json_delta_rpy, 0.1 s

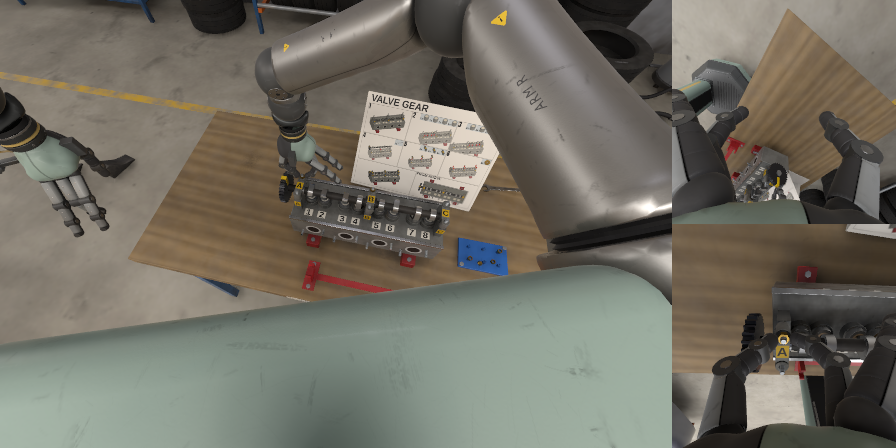R 566 29 201, 0 -1 -100, -23 -97 1, 12, tips 0 -16 145, 23 102 129, 0 14 146, -23 102 129. L 490 453 315, 0 1 -100, 99 16 0, 83, tips 0 52 145, 23 -102 130, 0 -49 146, -23 -102 129. Base. Camera 118 -5 780, 44 -6 -90, -13 -99 0

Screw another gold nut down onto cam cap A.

{"right": {"grip": 0.00, "thumb": {"thumb_x": 0.0, "thumb_y": -2.7, "thumb_z": 0.1}, "middle": {"middle_x": 0.0, "middle_y": 2.8, "middle_z": 0.0}}, "left": {"grip": 0.67}}
